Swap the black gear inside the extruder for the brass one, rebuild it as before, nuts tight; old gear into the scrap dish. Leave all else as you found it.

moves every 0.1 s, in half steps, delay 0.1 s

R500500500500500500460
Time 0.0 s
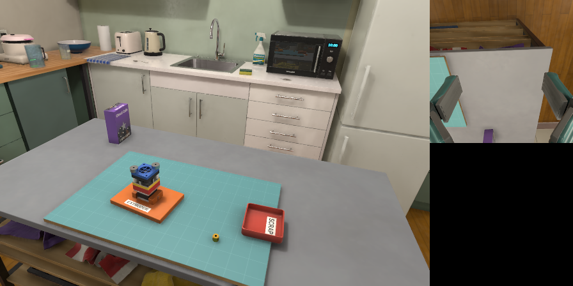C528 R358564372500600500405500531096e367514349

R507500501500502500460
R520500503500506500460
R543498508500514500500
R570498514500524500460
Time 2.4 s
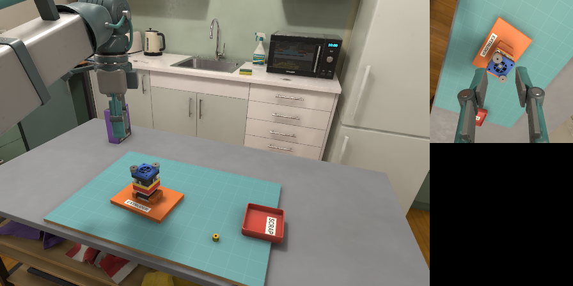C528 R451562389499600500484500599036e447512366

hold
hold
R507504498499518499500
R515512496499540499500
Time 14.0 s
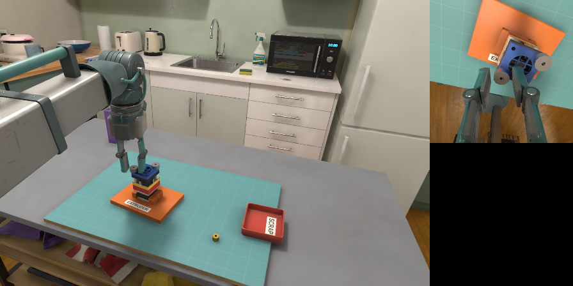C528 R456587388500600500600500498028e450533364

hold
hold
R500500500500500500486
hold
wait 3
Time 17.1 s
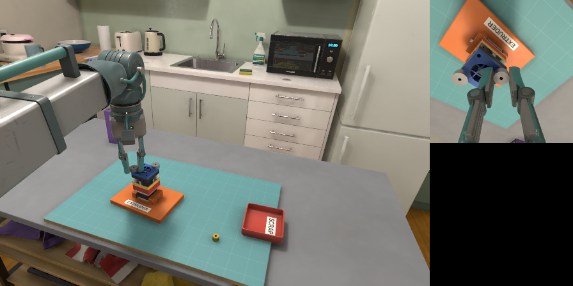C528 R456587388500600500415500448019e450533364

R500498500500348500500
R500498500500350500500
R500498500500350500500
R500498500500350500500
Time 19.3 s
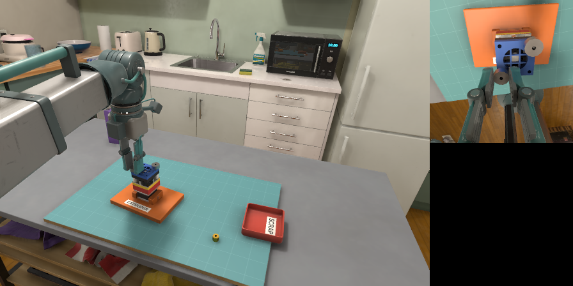C528 R456587388500600500589500454019e450532364

R500500500499600499500
R500502500499628499500
R500502500500642500500
R500500500500646500500
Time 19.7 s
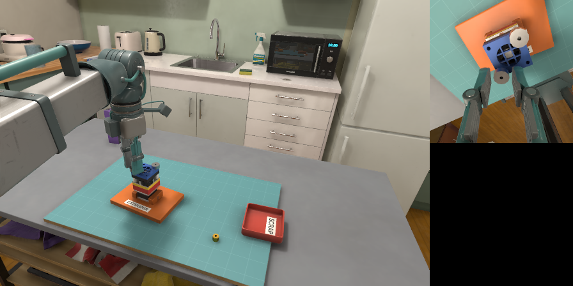C528 R456586388500600500552500415027e450532364

R500500500500648500500
R500500500500648500500
R500500500500648500500
R500500500500648500500
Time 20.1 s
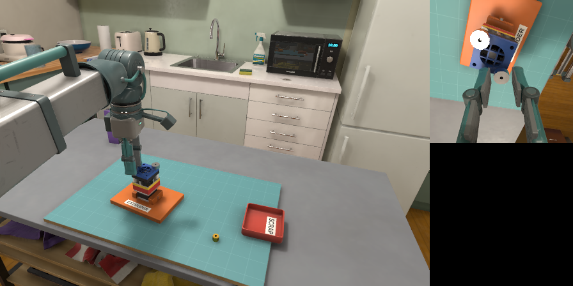C528 R456586388500600500473500404027e450532364

R500500500500648500500
R500500500500648500500
R500500500500648500500
R500500500500648500500
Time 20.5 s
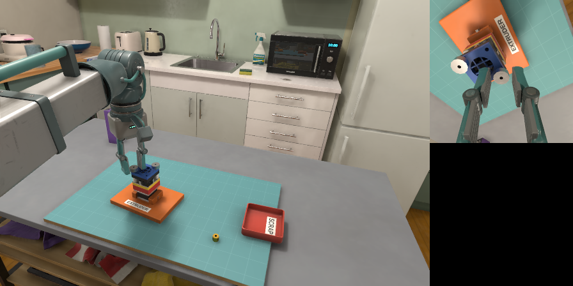C528 R456586388500600500411500454027e450532364

R500500500500648500500
R500500500500648500500
R500500500500648500500
R500500500500650500500
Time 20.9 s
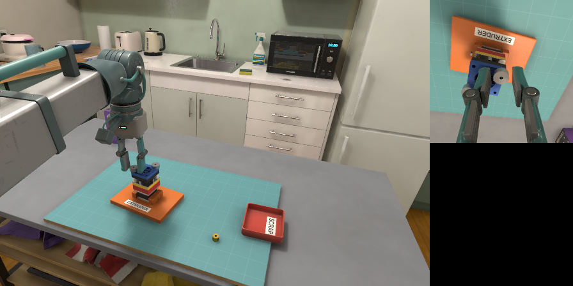C528 R456586388500600500403500524027e450532364

R500500500500650500500
R500500500500648500500
R500500500500648500500
R500500500500648500500
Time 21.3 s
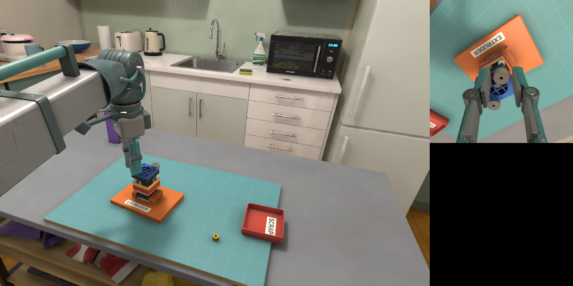C528 R456586388500600500452500588027e450532364

R500500500500648500500
R500500500500648500500
R500500500500648500500
R500500500500648500500
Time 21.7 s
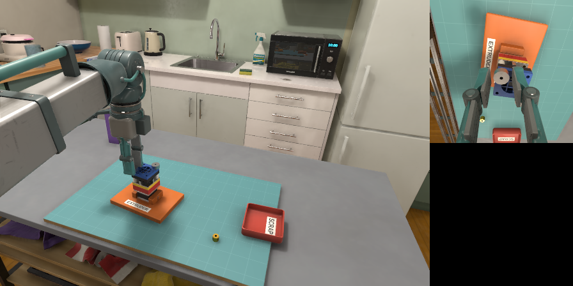C528 R456586388500600500532500595027e450532364

R500500500500648500500
R500500500500648500500
R500500500501642499500
R500500500501604499500
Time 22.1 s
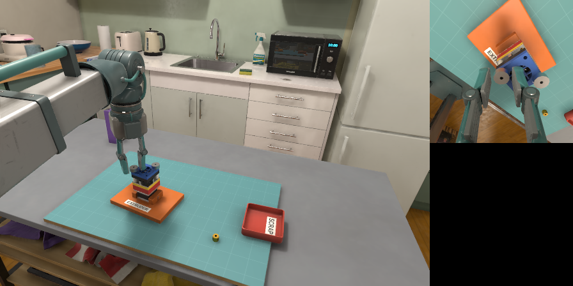C528 R456586388500600500595500532027e450532364

hold
R500498500500524500500
hold
hold
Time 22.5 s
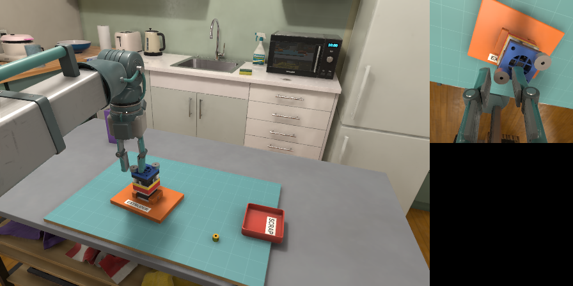C528 R456586388500600500600500497027e450532364

hold
hold
hold
R500502500
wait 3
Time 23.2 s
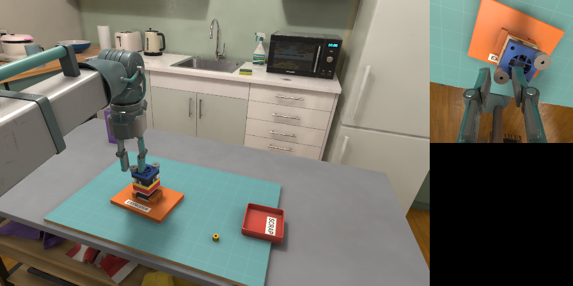C528 R456586388500600500600500497027e450532364

R500502500500500500487
hold
hold
hold
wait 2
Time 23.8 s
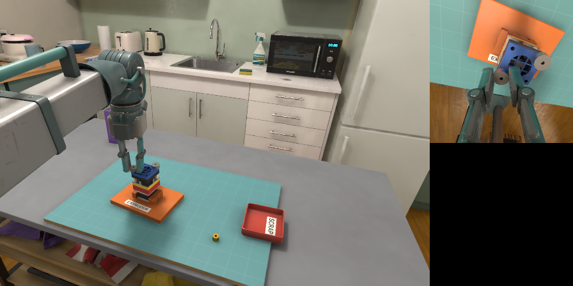C528 R456587388500600500600500497019e450533364

R500500500500492500494
R500500500500454500500
R500500500500408500500
R500498500500374500500
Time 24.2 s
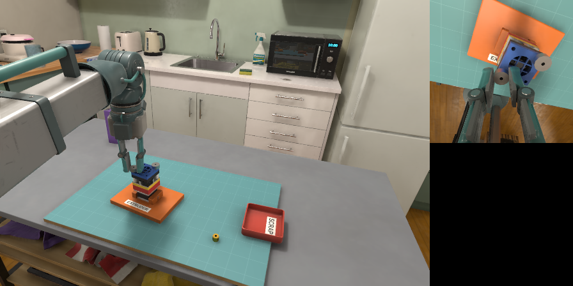C528 R456587388500600500600500509018e450533364

R500498500500358500500
R500498500500354500500
R500498500500350500500
R500498500500350500500
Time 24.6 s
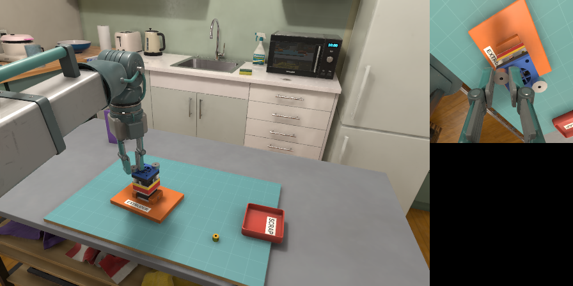C528 R456587388500600500565500576018e450532364

R500498500500350500500
R500498500500350500500
R500498500500350500500
R500498500500350500500
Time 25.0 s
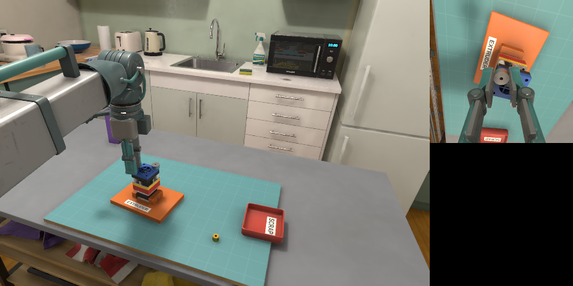C528 R456587388500600500487500599018e450532364

R500498500500348500500
R500498500500348500500
R500498500500348500500
R500498500500350500500
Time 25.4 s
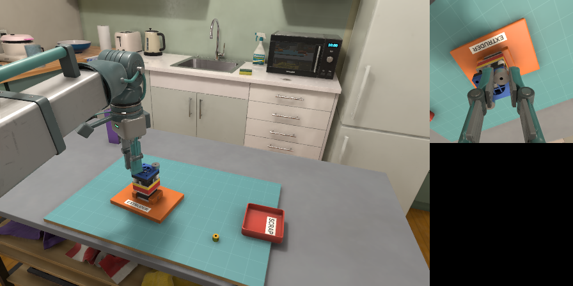C528 R456587388500600500417500556018e450532364

R500498500500350500500
R500498500500350500500
R500498500500350500500
R500498500500350500500
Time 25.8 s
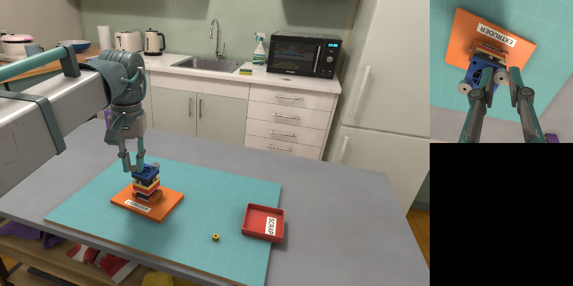C528 R456587388500600500403500477018e450532364

R500498500500350500500
R500498500500348500500
R500498500500348500500
R500498500500348500500
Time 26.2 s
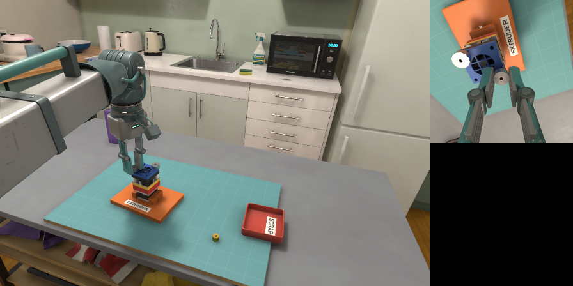C528 R456586388500600500452500412018e450532364

R500498500500350500500
R500498500500350500500
R500498500500350500500
R500498500500350500500
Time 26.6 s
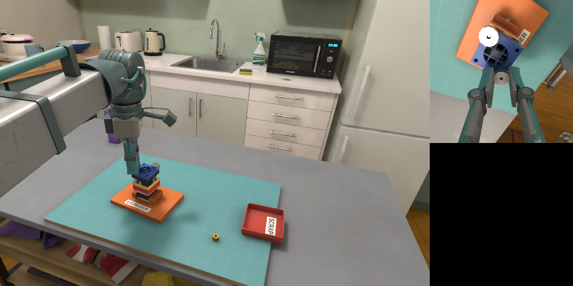C528 R456586388500600500533500406018e450532364

R500498500501356501500
R500498500501396501500
R500498500500440500500
hold
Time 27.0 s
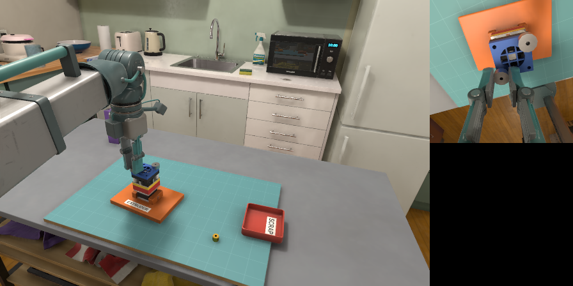C528 R456586388500600500587500450018e450532364

hold
hold
hold
hold
